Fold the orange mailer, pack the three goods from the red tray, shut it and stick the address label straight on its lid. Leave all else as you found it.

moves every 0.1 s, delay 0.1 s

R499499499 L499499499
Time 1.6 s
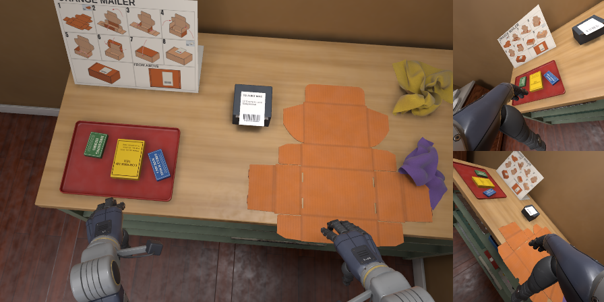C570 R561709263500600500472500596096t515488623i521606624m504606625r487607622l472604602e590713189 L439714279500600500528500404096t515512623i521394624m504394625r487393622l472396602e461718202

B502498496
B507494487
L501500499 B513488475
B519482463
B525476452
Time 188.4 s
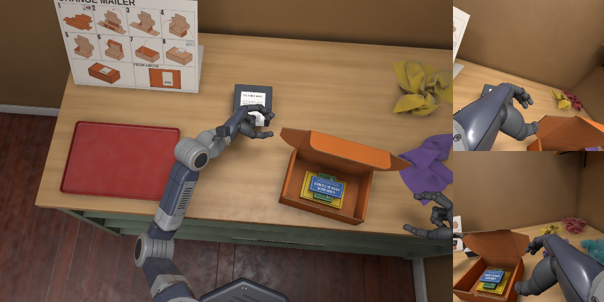C570 R617719290435562543543484589063t515504625i524580625m506584625r490540566l479539560e648707168 L528722350592540498498499400036t515479625i524427625m506428626r490459566l478461559e450751269

R522503515499502510500t500512500i500495500m500495500
R517504517499503509500t500506500i500499500
R512503519500503508500t500506499i500494499m500496499r500500499l500500499
R507502521500503507500t500502500i500499500m500497500r501500500l500501500
R503502522500503506500t500502500i500499500m500499500r500500501
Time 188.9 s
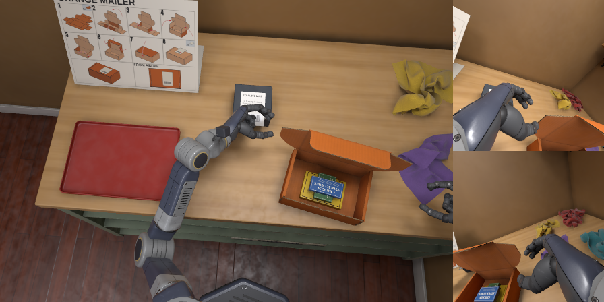C570 R628721300426549546549493587040t515518624i524572625m506574625r490540566l479539559e648715177 L528722350592540498498499400036t515479625i524427625m506428626r490459566l478461559e450751269

R501502522501503505500t501513498i499495499m500495499r500500498l500500499e502499521
R500502523501503505500t500502500i500501500m501500500r499500500l500499500e501499521
R500501523500503505500
R500501520500502504500t499495501m500503501r500500501
R500501511500502502500l501500500
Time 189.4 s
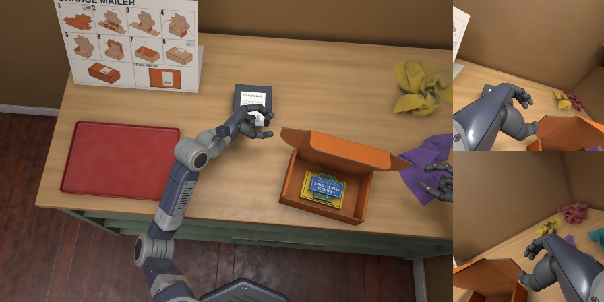C570 R629722314423541549554499584033t516523624i523571625m507571625r490540566l478539559e648716189 L528722350592539498498499400036t515479625i524427625m506428626r490459566l478461559e450751269

R500500503500501501500
hold
R499499498
hold
Re496512504
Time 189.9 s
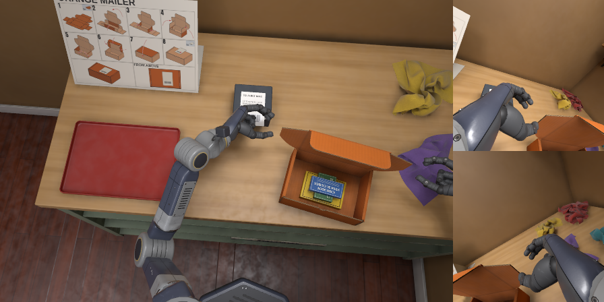C570 R629722317423539550555500584036t515521624i524572625m506573625r490540566l479539559e648716192 L528722349592539498498499400036t515479625i524427625m506428626r490459566l478461559e450751269

Re492524507
R499499499e490527509
Re488526510
Re486526512
Re485525513
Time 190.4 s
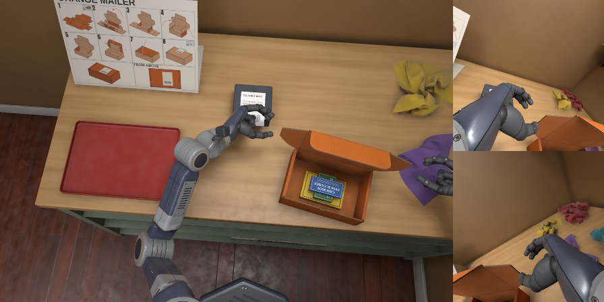C570 R629722317423539550555500584036t515521624i524572625m506573625r490540566l479539559e644727195 L528722350592539498498499400036t515479625i524427625m506428626r490459566l478461559e450751269

Re485523514
Re484521515
Re483520516
Re482518517
Re481516517
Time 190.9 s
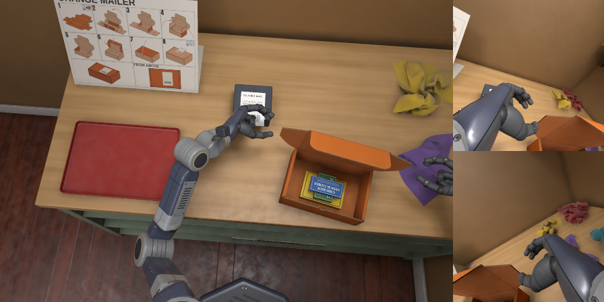C570 R629722317423539550555500584036t515521624i524572625m506573625r490540566l479539559e635740202 L528722350592539498498499400036t515479625i524427625m506428626r490459566l478461559e450751269

Re481514518
Re482512518
R495500501t500505500i500495500m500495500e485509515 L504499497t500494500i500505500m500505500
R488499505 L512499495
R483499507t500505500i500495500m500495500 L518499493t500495500i500505500m500506500
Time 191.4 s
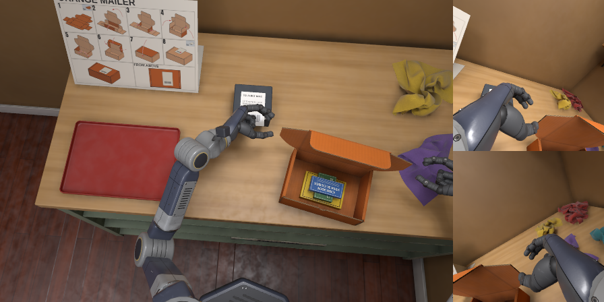C570 R628722317423539550555500584034t515522624i524571625m506571625r490540566l479539559e625748211 L529722349592539498498499400033t515477625i524429625m506429626r490459566l478461559e451751269

R482499507t500504500i500495500m500495500 L519499493t500495500i500505500m500506500
R482499506t500504500i500495500m500495500 L519499493t500495500i500505500m500506500
R481499506t500504500i500495500m500495500 L518500494t500495500i500505500m500506500
R485499505t500504500i500495500m500495500 L514500495t500495500i500505500m500506500
Rt500504500i500495500m500495500 L506499497t500495500i500505500m500506500
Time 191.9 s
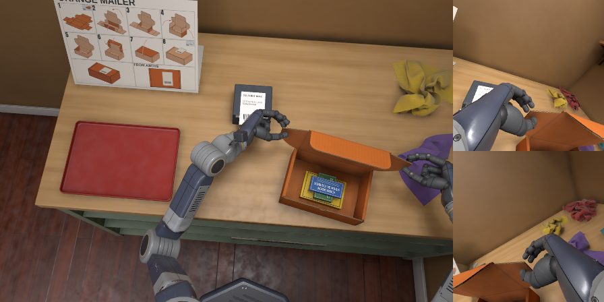C570 R618722321423539550555500584018t515530624i524563625m506563626r490540566l479539559e622749213 L539722346592539498498499400016t515469625i524437625m506439626r490459566l478461559e455752271

Rt500504500i500495500m500494500 L501499498t500495500i500505500m500506500
R500499499t500504500i500495500m500494500 Lt500495500i500505500m500506500
Rt500504500i500495500m500494500 Lt500495500i500505500m500505500
Rt499504500i500494500m500495500 Lt500500499i500506500m500501499
R499500497500504500500 L500500497500496500500t500493498i499502499m500505498r500500499
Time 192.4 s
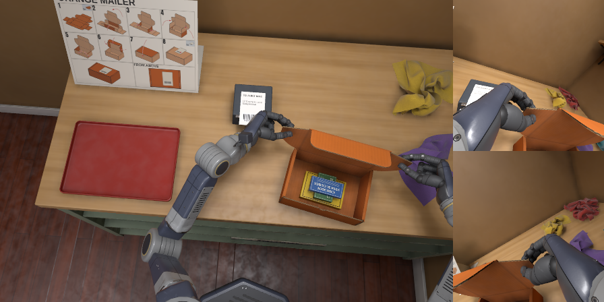C570 R617722322423539550555500584004t516535624i524555626m506554626r490540566l479539559e622749214 L541722346592539498498499400002t515463625i524445626m506446627r490459566l478461559e455752271

R497500495500512500500t501511496i499495497m500495496r500500499l500501499 L500500495500489500500t502482493i498506497m499510495r500500497l501500498
R495500493500517500500t502522491i497492495m499489493r500500497l500500498 L500499492500484500500t503471488i497510495m498515492
R495500493500518500500t504529485i496488493m498485490l501500497 L500499492500482500500t504469485i497513494m498517490r500500497l501500497
R496499493500518500500t504527487i497488494r500500497l501500497 L500499492501481500500m496518490r500500497
R495499493500518500500i498487494m498484491r500500497 L500499492501482500500l500500498
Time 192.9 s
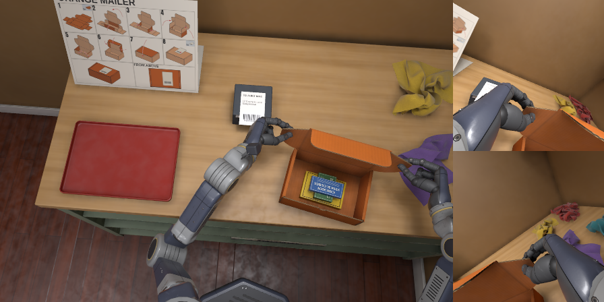C570 R616722321436539566572500569000t515540623i522551624m507553625r490540563l479539557e617755210 L541722344590540518519499402000t515460624i523448625m509447626r490459563l479461557e459756267

R492499491500518500500m496483491r500500497l500500498 L501499489500482500500t504471486m496519489r500500497l500500498e516506496
R487499487500518499500m497483490r500500497l500500498 L503498483500482500500l500499498e517505498
R483498486500516499500 L506498479500484500500r499500497l500499498e518504499
R479498488500512500500m498482489r500501497l500501498 L510498478500487500500e518502501
R476499492500508501500 L515499479500491500500m497520488r500499498l500499498e517499504
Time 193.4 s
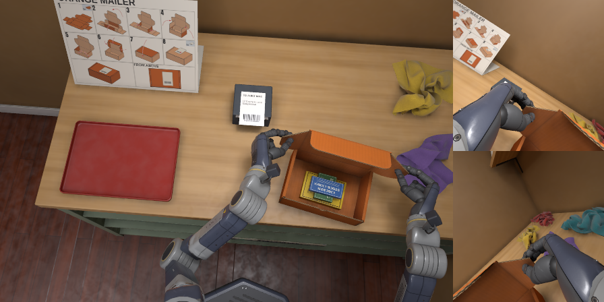C570 R612722315463540584591500541000t515540623i524551624m506554626r490540559l479539554e606761209 L541722338579539547551500414000t515459624i524448625m508446627r490460559l479460554e469760264

R475500496500506500500 L518500481500494500500e516497507
R474500500500505500500m499486492r500501499l500501499 L520500485500495500500t504471486m498517490r500499498l500499498
R474500503500505500500 L523500488500496501500t504470485m499515491r500499499
R474502502500503500500t503529486m499488494r499501499l500501499 L522502487500498501500
R475506497 L517506483500500500500t502470485r499499499
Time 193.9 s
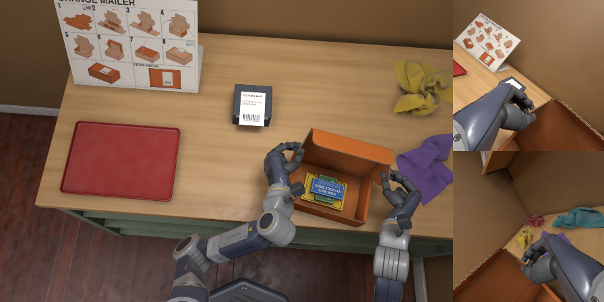C570 R603722313477539589597500525000t517537624i524553625m505551624r490541557l478541552e600763212 L548722331570539560565500424000t517460624i524446625m506448625r490458557l478458551e478759267

R477509492500496500500 L512510480
R478511489r500502499 L509513478
R478514488 L507517478
R479517488 L506519479
R481520489 L506521481e491510480
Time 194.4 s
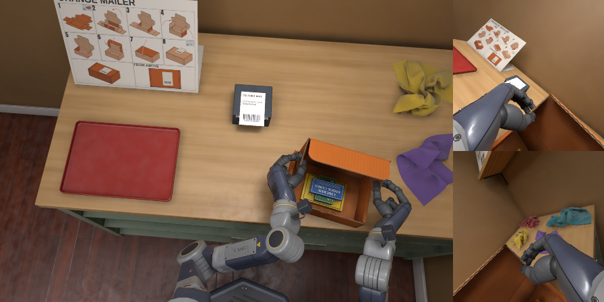C570 R599725307482537591598499520002t518538624i526556626m510555626r490543556l478541551e594767205 L548725323567537565569501428001t517459624i525442626m507443627r489458556l478458551e479762261

R483522491 L505523483
R485524493 L505525486
R487526494 L504527488
R490527495 L504528491
R491527497 L503528493
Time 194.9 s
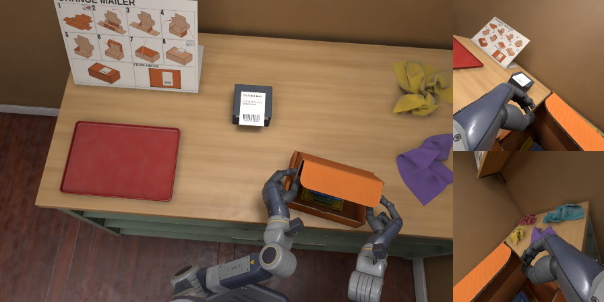C570 R596734299481536591598498521002t516539623i526557626m510557627r490543556l478541551e583771191 L545734315568536564569502427002t515459624i526442626m507443628r489458556l478458551e474768246

R492521500m494480489 L504523495
R492513502 L506515497
hold
hold
hold
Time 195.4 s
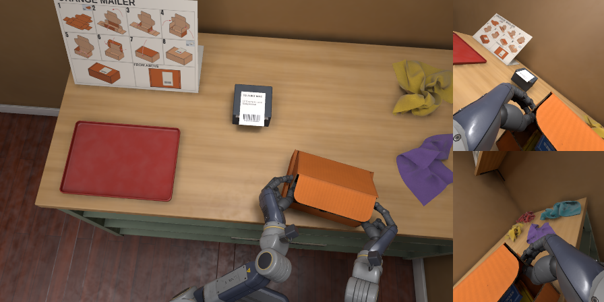C570 R596740297480536591598498522003t514539623i527557626m509557627r490543556l478541551e576771183 L544740313568537564568501427002t515459624i525442626m507443628r489458556l478458551e473771233

Rt503515495i496490497m497490496 Lt503477490i496515494m498518491r500499500
R494505504t500501500i500499500m500499500 Lt503481492i496513495m498516492
R494504504t500499500i500501500m500502500 Lt502484494i496511496m498514493
R496502502t500498499i500502499m501503499 Lt502486495i497510497m498513494
R496500493t500498499i500503499m501504499 Lt502488496i498509497m499512495
R497497483t500493500i500506499m500510499r500499502l500499502 Lt502489496i498508497m499511495
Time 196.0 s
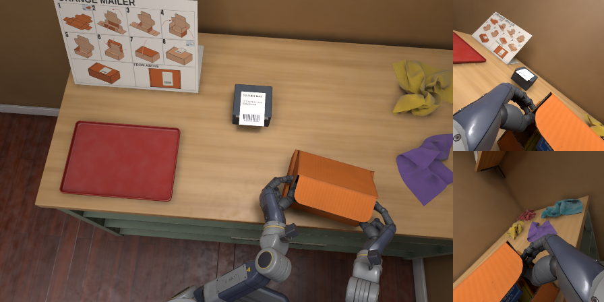C570 R595741296478538590597500524009t515535624i527561626m510559627r490543556l478541551e576771183 L545741313568538562567501426003t515461624i525442626m506443627r490457556l478458551e473771233

R503495478t500482500i499514499m499515499r500496503l500499504 Lt501490497i498507498m500509496
R511493478499499500500t500477501i497522498m498518499r500499505l500499503
R522493481t500474501i498525499m498520500r500499503l501499505 Lt500491497
R529494485499498502500t500475501i498523500m498524500r500501505l501499504 Lt499491497i499506498m499507496
R525496495497494505500t501478499i499517501m499526500l501499504 Li499505498m499507497
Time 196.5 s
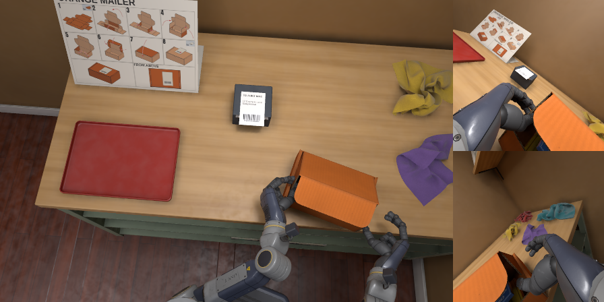C570 R601738286476539589597501526064t514507625i525589625m508584626r490541561l478540556e569770177 L545742313569538561566500425002t516461624i524443626m507445627r490457556l478458551e473771234

R516498506495491508500t501485498i499510500m499518499 Ll500500501
R511500513494489510500i500505499r500500502 Lt499492497
R509501515494487511500t500497499i500503499 Lr500500501
R508502516494487511500r500499501e541494524 Lt498492497i499505499
R508502517494487511500r500499501
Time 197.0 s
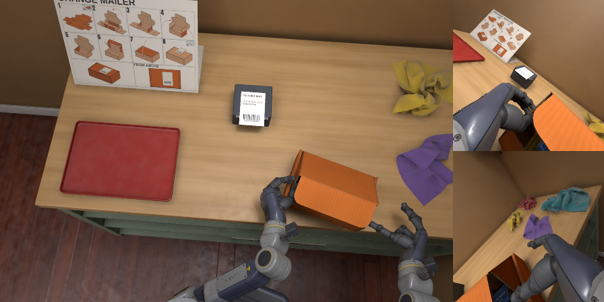C570 R608738291452541578588520543096t515488623i524603625m507606625r490541565l479539559e584771190 L545742313569539561566500425002t516461624i525443626m507445627r490457557l478458551e473771234

R508502516494487511500
R507502516494487511500
R508502517494488511500
R507502517494488511500
R507502517494487511500
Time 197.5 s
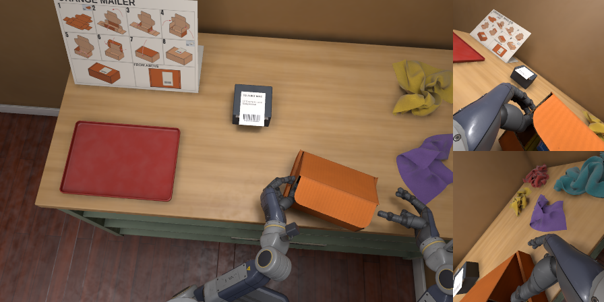C570 R612739300427536558568543559096t515488623i524605624m507606625r490540566l479539559e603764202 L546742313569539561566500425002t516461624i525443626m507445627r490457557l478458552e473771234

R507502517493487511500
R507502517493488511500
R507503517494488511500
R507503517494488511500
R507503517494488511500
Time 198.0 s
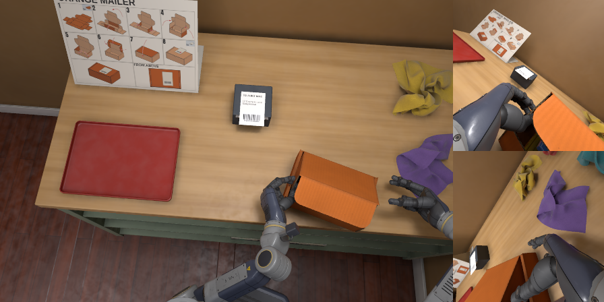C570 R615740309409523533540564566096t515488623i524605624m507606625r490540566l479539559e616753214 L546742313569539561566500425002t516461624i525443626m507445627r490457557l478458552e473771233

R507503517494488511500
R506503516494489510500
R503502510496493506500
hold
hold
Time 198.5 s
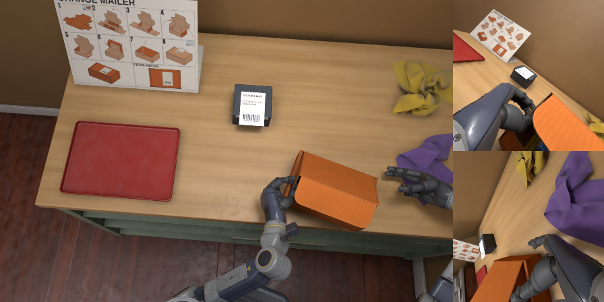C570 R618741316401509513516574565096t515488623i524605624m507606625r490540566l479539559e623738228 L546742313569539561566500425002t516461624i525443626m507445627r490457557l478458552e473771233

hold
hold
hold
R485500498500504500500 Lt497491498i499504499m499506498
R471500498501508500500
R469499500501507500500
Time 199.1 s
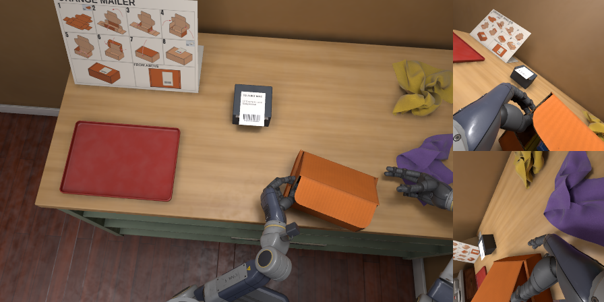C570 R616741316402510516518574564096t515488623i524605624m507606625r490540566l479539559e622741226 L546742313569539561566500425002t515461624i525443626m507445627r490457557l478458552e473771233

R474499503
R479500504501500499500
R482501502503500499500
R487501497505500498500
R492501493507499497500e497509490
